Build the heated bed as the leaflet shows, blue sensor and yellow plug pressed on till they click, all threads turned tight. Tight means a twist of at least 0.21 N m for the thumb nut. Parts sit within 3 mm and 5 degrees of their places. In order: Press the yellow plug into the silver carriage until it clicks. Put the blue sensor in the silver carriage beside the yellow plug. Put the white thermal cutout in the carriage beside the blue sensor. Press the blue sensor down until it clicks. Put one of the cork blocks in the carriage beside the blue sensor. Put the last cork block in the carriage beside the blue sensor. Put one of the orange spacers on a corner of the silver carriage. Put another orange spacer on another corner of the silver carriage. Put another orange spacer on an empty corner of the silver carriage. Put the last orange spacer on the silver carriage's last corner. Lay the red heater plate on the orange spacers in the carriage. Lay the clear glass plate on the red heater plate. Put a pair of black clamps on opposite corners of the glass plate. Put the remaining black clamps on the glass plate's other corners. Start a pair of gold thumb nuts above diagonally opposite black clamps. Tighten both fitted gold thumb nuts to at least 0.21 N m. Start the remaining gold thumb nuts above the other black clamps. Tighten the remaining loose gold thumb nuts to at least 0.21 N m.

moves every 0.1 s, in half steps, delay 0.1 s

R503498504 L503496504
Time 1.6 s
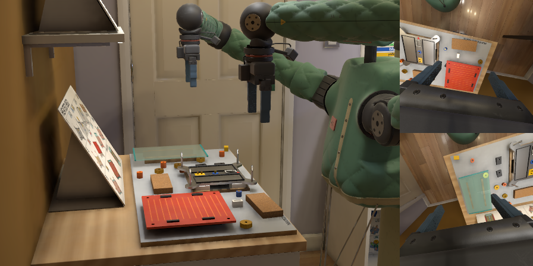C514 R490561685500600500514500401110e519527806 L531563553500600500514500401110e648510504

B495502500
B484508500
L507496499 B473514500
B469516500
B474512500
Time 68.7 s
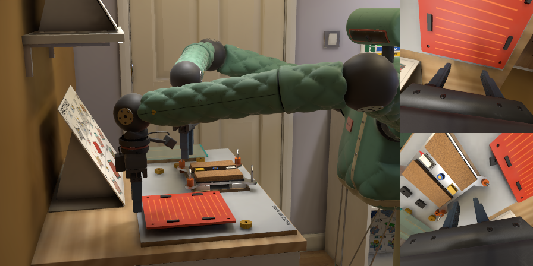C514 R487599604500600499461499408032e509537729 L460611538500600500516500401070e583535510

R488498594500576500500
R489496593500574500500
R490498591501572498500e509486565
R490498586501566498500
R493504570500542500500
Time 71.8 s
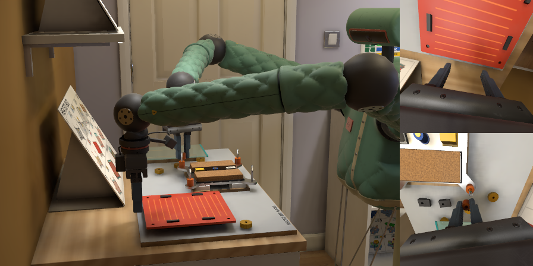C514 R484606634500600500411500454016e512535756 L460611538500600500516500401070e583535509

R549436459500448500500e500484456
R573468440500440500500e491502442
R583490430500438500500e487514433
R584496428498438499500e487516429
R586498429498438499500
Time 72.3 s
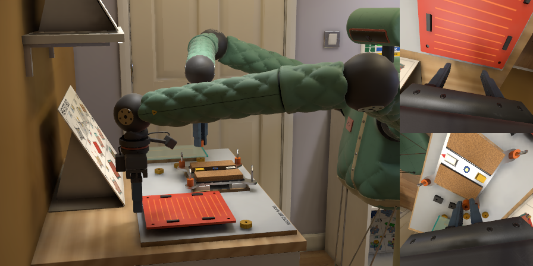C514 R502598618500600500448500415016e511532743 L460611537500600500516500401070e583535510

R585496431500438500500
R586496429500438500500
R586496429500438500500
R582498432498440499500
R575500437498448499500e500520422
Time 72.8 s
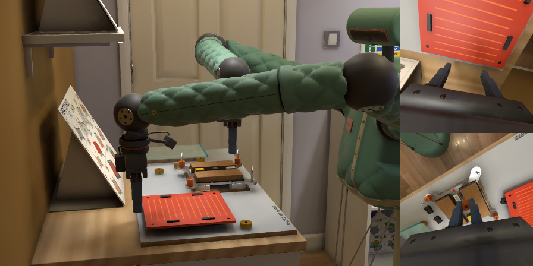C514 R524598598499600500502500400016e510535724 L460611537500600500516500401070e583535510

R555508455500470500500e502516439
R538516473500488500500e500518454
R518512489e497520477
Re498512487
hold
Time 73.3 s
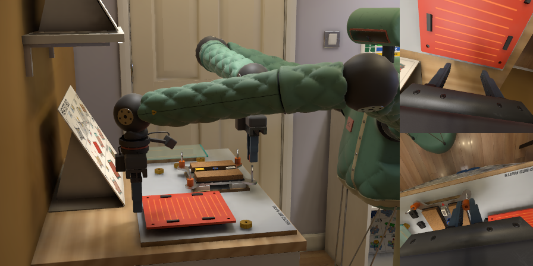C514 R532600591500600500516500401016e511536715 L460611538500600500516500401070e583535510

hold
hold
R502500501
R502502501
R502504501
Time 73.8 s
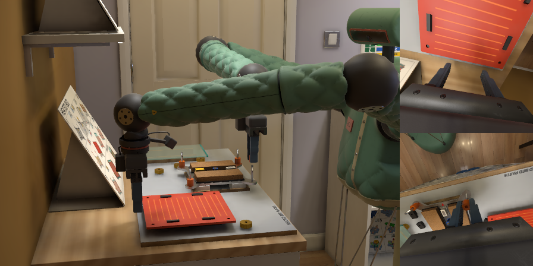C514 R532601591500600500516500401016e511536715 L460611537500600500516500401070e583535510

R503504502
R503506504
R501508503
R501508503
R502508501
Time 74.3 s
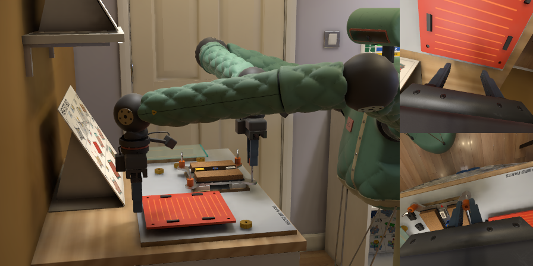C514 R532603591500600500516500401016e511538715 L460611538500600500516500401070e583535510

R503510502
R503510502
R503508502
R503510504
R503510504
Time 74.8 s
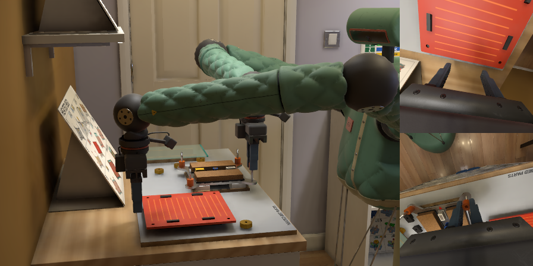C514 R532606591499600500516500401016e510539714 L460611538500600500516500401070e583535510

R503510502
R503510502
R503510502
R503508502
R503508502
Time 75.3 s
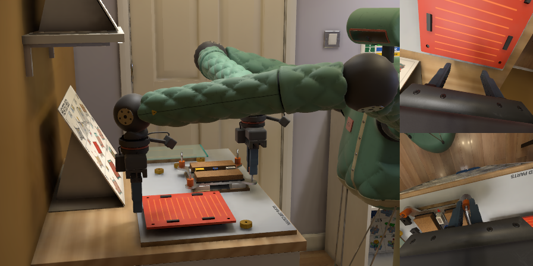C514 R532610591499600500516500401016e510541714 L460611538500600500516500401070e583535510

R503510502
R503510502
R503508502
R503508502
R503510502
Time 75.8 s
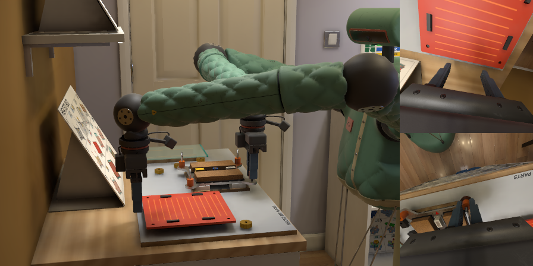C514 R532613591500600500516500401016e509543714 L460611538500600500516500401070e583535510

R503510502
hold
hold
hold
R503496502500500500540
R503496502500500500540
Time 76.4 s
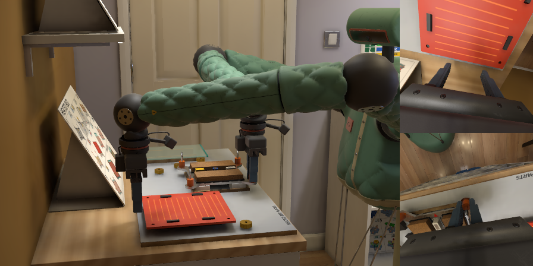C514 R532614591499600500516500401016e509543714 L460611538500600500516500401070e583535510

R503496502500500500540
R503496504498500499540
R501498503498500499520
R501498503
hold
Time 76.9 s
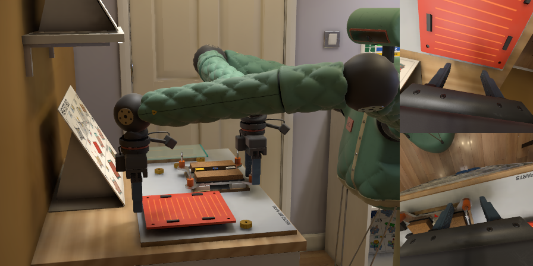C514 R532614591500600499516499401070e509544714 L460611538500600500516500401070e583535510

hold
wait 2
R501492503
R501476503
R501458503
R503448502e507482492
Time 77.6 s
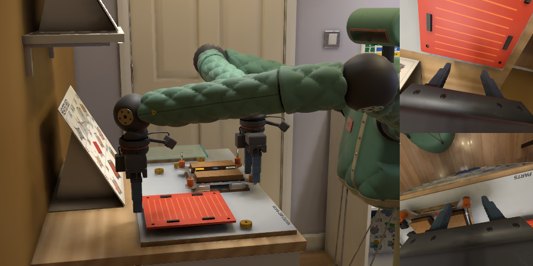C514 R532610591500600499516500401070e509542715 L460611538500600500516500401070e583535510

R500446496e509480489
R491450472
R479460444
R469482421
R467508412
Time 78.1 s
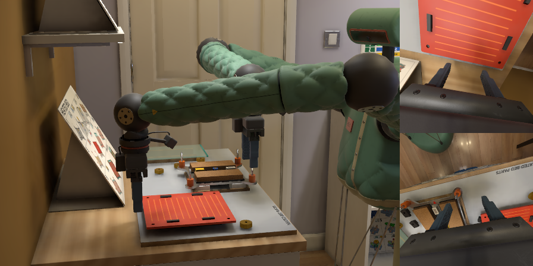C514 R528600580500600500516500401070e512538705 L460611537500600500516500401070e583535510

R465526411
R467534412
R468534418
R472532427e522538412
R478526442
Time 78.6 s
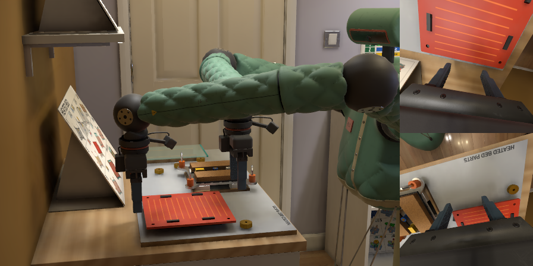C514 R519608557501600500516500401070e517546684 L460611538500600500516500401070e583535510

R484518459
R491508479
hold
hold
hold
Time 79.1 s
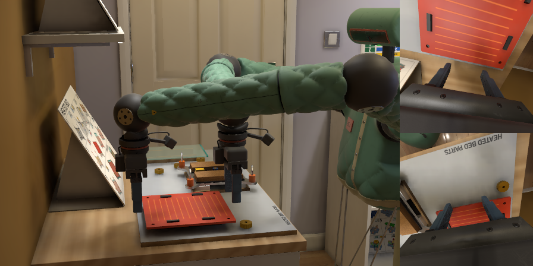C514 R516611551500600500516500401070e519548678 L460611538500600500516500401070e583534510

R502512501 L503510504
R500526500 L504526505e479512509
R499530502 L505530503e479504513
R498524503 L505522503e480498514
R496510503 L507510504
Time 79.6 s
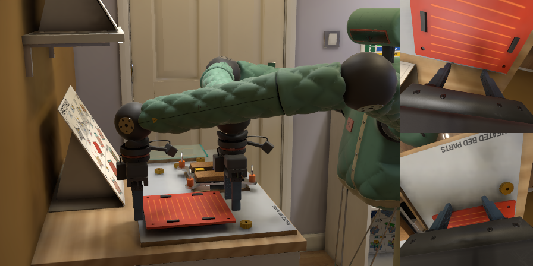C514 R516617551500600500516500401070e518551678 L460617538500600500516500401070e582533511

R493500501 L511500504
R493496501 L514496503
R493496501 L512496502
R490496501
hold
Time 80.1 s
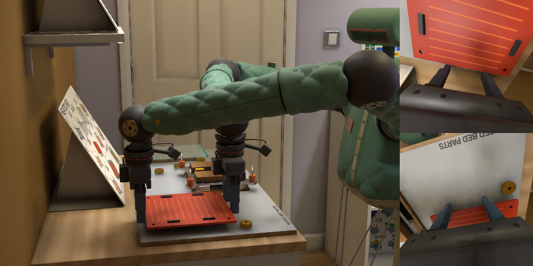C514 R515618551501600500516500401070e518552677 L462618538499600500516500401070e584533510

R489496503501500503500
hold
hold
R490478501 L510478506
R491458504 L511458509
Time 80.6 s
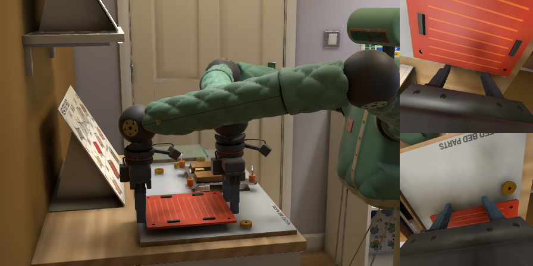C514 R515618551501600500516500401070e518552677 L462618538498600500516500401070e584533510

R496438523 L518438526
R501430542 L523430545
R506430563 L527430566
R511438575 L532440578
R514458586e481476570 L535462589
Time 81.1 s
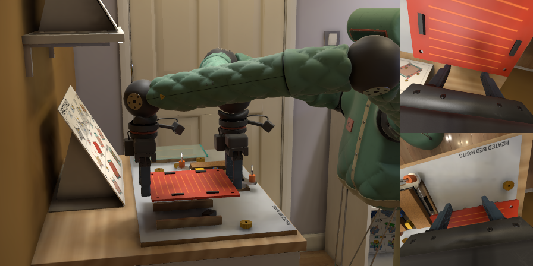C514 R519602562501600500516500401070e516543689 L465602549498600500516500401070e586524513

R515478591e480484576 L538480595
R517490592e479494578 L537492597
R518492595e480498580 L538494600e475494520
R518492595e483496580 L538494600e474494522
R519494593e485498579 L540496600e472492525
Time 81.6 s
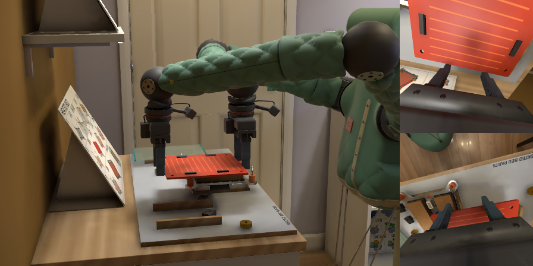C514 R526600586501600500517500401069e511538712 L472600573498600500517500401070e584519517

R519494593e490500579 L541496599e470490529
R518494595e491500582 L540496600e468490532
R517494592e494502579 L538496595e466492531
R514496581e495504570 L536498587
R510506560e496508553 L532508566
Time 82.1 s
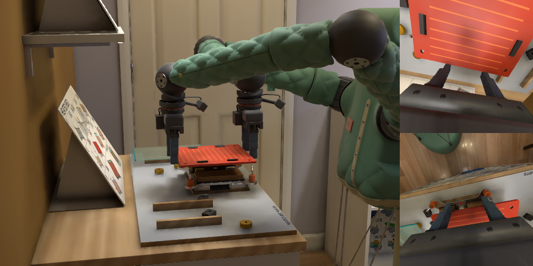C514 R533600610501600500517500401069e509536733 L479600597498600500517500401070e580513524

R502512538 L524514543
R496510516 L516512521
L512502511
L512496507
hold
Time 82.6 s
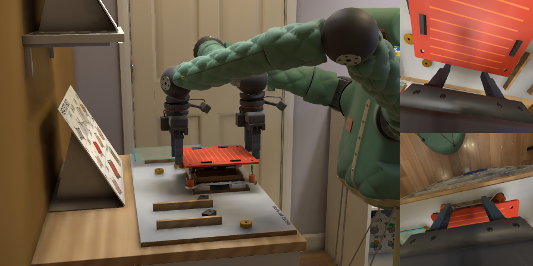C514 R534603615501600501517500401069e509537737 L481603602498600500517500401070e578513526

hold
hold
hold
R490496501 L510500506
R489500503 L511502509
R489502503 L511504509
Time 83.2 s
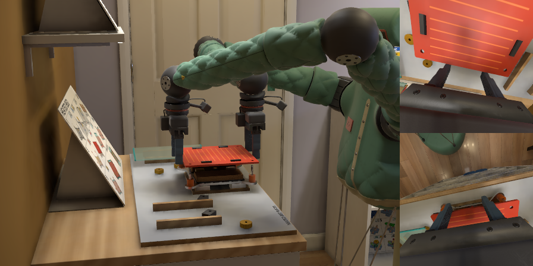C514 R534603615501600501517500401069e509538738 L481603602498600500517500401070e578513526

R490502501 L512506507
R491504500 L511506504
R491506500 L511506504
R491506500
hold
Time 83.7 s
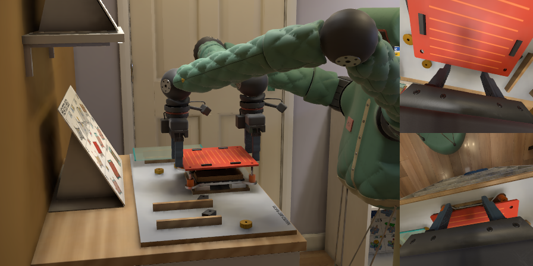C514 R534605615501600501517501401070e509539737 L481605602498600500516501401070e577514526

R490496501 L512496507
hold
R492494502 L513496505
R490502501 L512504507
R490512501 L510514506
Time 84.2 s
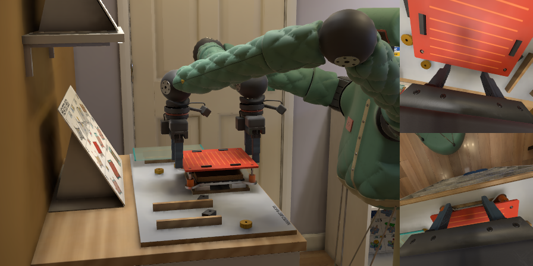C514 R534606615501600500517500401070e509539737 L481606602498600500516500401070e577514526

R490516501 L510518506
R490516501 L510518506
R490514501 L512514507
R490508501 L513508505
R492502502 L513504505
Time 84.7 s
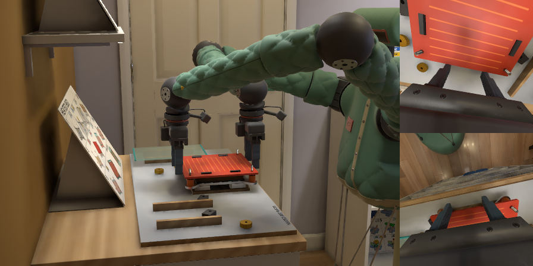C514 R534611615501600500516500401070e508542737 L481611602498600500516500401070e575516526

R490500501 L513502505
R490498501
hold
hold
R496498503 L504500505
R503496504 L498500503
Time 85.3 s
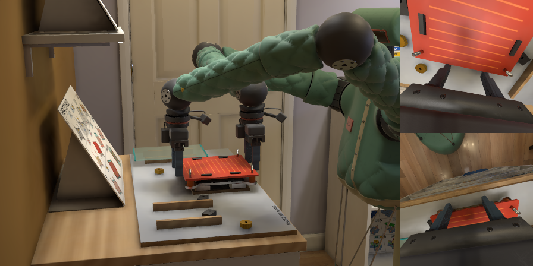C514 R534612615501600500517500401070e508542737 L481611602498600500516500401070e575516527

R509496505 L494498503
R511490504 L492494502
R510474503e504488497 L495492502
R503456506 L500490500
R485442531 L502476501
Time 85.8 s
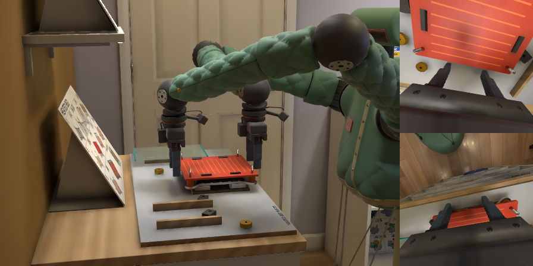C514 R535609616500600500516500401070e509538738 L479611602500600500516500401070e574516527

R463440557 L505458498
R441458579 L520448481e521498484
R432482583 L538448457e542504462
R422496578 L557460440e556508449
R413496565 L570476441e561510449
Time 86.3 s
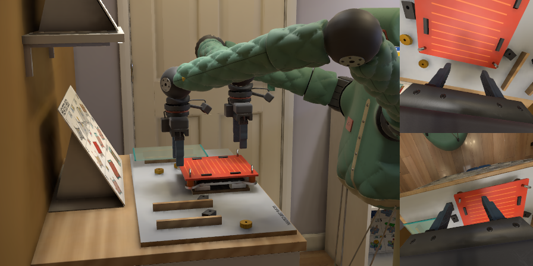C514 R522599632500600500516500401070e511539759 L484601596499600500516500401070e585514520

R404496552 L580488460e555512455
R398496539 L585492488e547508465
R391496521 L580492525e527498485
R392498504 L569496557e501488507
R394498484 L552496571e480484523
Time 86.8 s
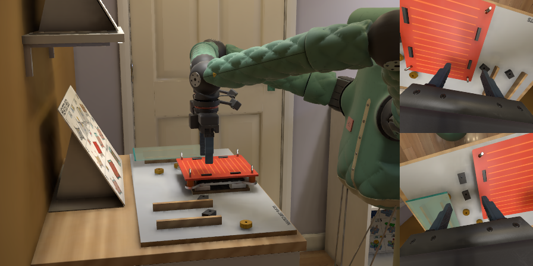C514 R495598642500600500516500401070e511543767 L505599593499600500516500401070e598513512

R398498470 L539496570e473482528
R405498458 L528496560e471486527
R416496453 L518496545e473492524
R437496457 L510496524e479500513
R458496469 L506496510
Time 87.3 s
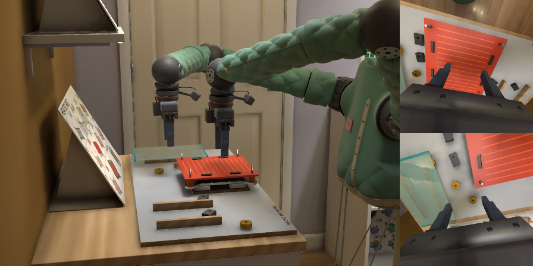C514 R470599633501600500516500401070e508546752 L512599607500600500516500401070e595509517

R479494484
R496496495
hold
hold
B500499500
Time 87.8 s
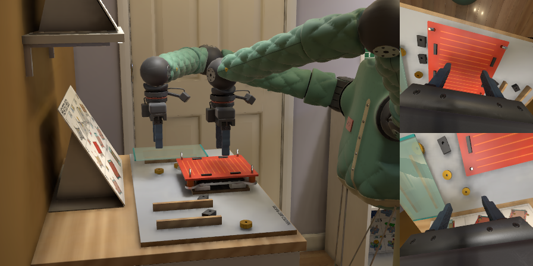C514 R465598630500600500516500401070e507546749 L513598608500600500516500401070e595509517

B501492500
B503480500
B504466500
R499496511498500499500 B506454500
B507445500
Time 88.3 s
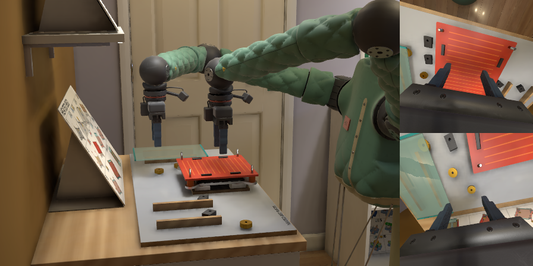C514 R462599640500600501516501401070e504546763 L510599617500600501516501401070e590508531

B507440500
R504498497 B507439500
B507443500
B506451499
B505461499
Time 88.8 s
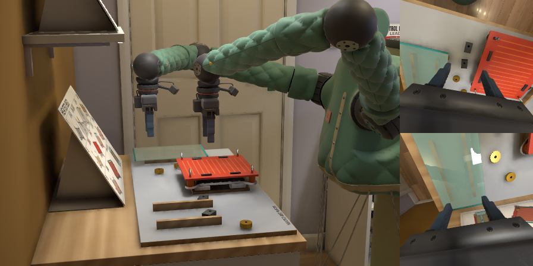C514 R454598670500600500516500401070e496546791 L502598648500600500516500401070e584509559

B504474499
B502488499
hold
hold
hold
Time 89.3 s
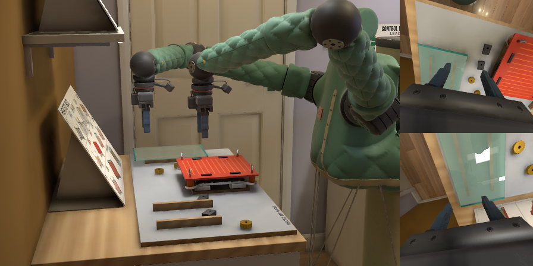C514 R452598679500600500516500401070e494546798 L499599656500600500516500401070e581509566

hold
hold
R483516486 L509516533
R464534462 L516534557
R453546448 L519546573
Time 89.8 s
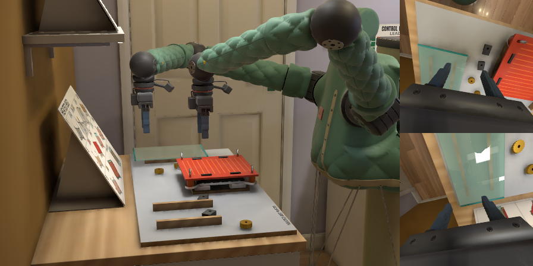C514 R449601676500600500516500401070e493549793 L501601661500600500516500401070e577508569

R451546452 L516544573e437500547
R460538461 L517534563e445504540
R472526473 L515524547e456506533
R489510487 L509510526500498500500e471508518
L506500510
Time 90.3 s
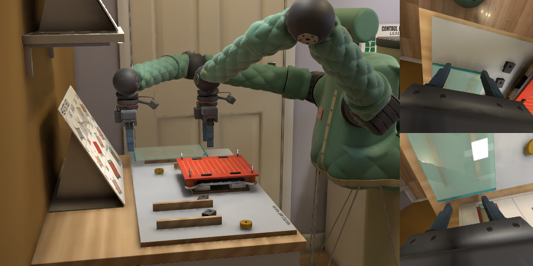C514 R439611665501600500516500401070e491554780 L504611675500600500516500401070e567506579

R502496501 L503496504500500500500
hold
hold
L502498501
R500498504
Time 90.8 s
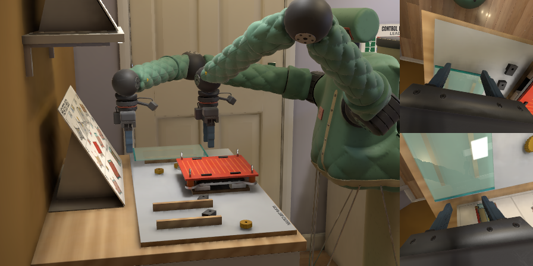C514 R439611665500600500516500401070e491554780 L504611676500600500516500401070e567506579

L503498504
hold
R503496504
hold
hold
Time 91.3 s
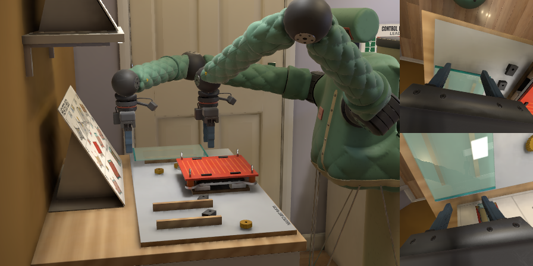C514 R438611665500600500516500401070e491555781 L504611676500600500516500401070e567506579

R502514505 L500516504
R502532508 L498534508e464542495
R502540508 L496540507e460562485
R503532504 L496532503e468552487
R508516502 L496516500
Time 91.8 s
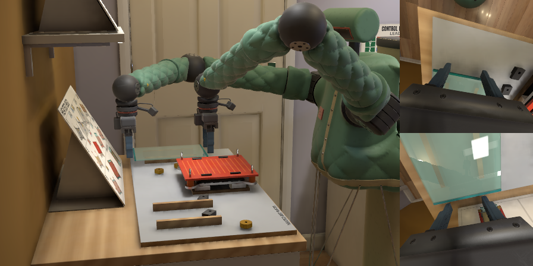C514 R438618666500600500516500401070e491558782 L503618677500600500517500401070e562514577

R514500503 L495502502
R515496506 L495496502
R513496505 L490496501
R512496502
L488496498501500503500
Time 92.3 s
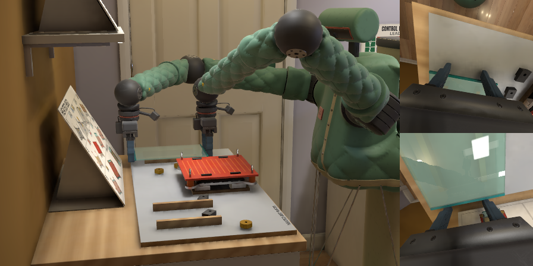C514 R439620667499600500516500401070e491558783 L503620677501600500516500401070e561514577

R515498502499500497500
hold
R516494500 L488492500
R514476499 L488476500
R518458496 L490456497
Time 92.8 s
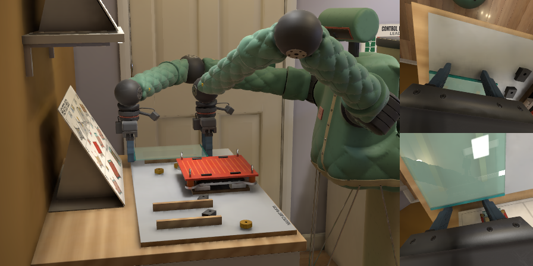C514 R439619667499600500516500401070e491558783 L503619677502600500516500401070e562514577

R529448477 L502444476
R543448456 L517444454e547504458
R552450435 L526448434e562512443
R557452427 L531452425e571516439
R559456423 L532452424e577522438
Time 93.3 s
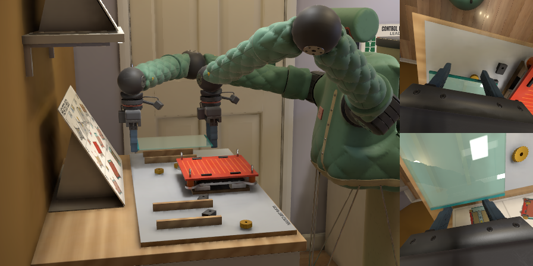C514 R445607656499600500515500401070e493551773 L509607666501600500515500401070e578513565

R559460423 L533456425e576528439
R560468422 L534466420e578536439
R564478419 L537476418e581544438
R566488416 L538486416e583554439
R564494415 L538492416e585562440
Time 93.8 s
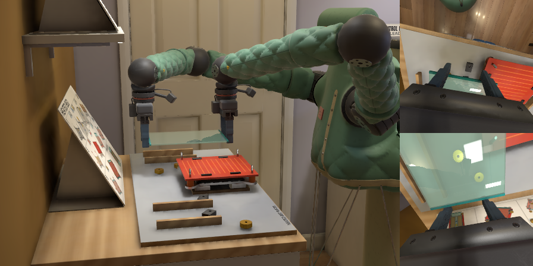C514 R457600636499600501515501401070e496548755 L521600645502600500515499401070e601521549

R565496413 L539494414e588570442
R565496417 L538494416e584574449
R565496417 L538494416e587580452
R564500419 L536498419e582590457
R559518428 L533516429
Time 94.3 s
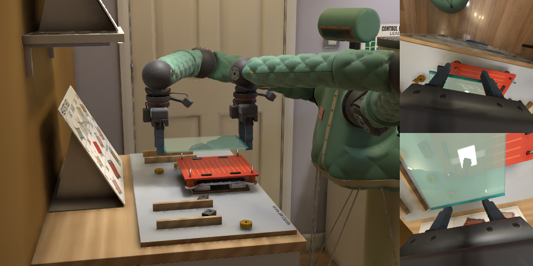C514 R470600613498600501515501401070e503548734 L533600623502600500515499401070e625541535

R550536443 L523534447
R536544470 L509540468
R522538489 L497532489
R518520501 L491516500
R518504501
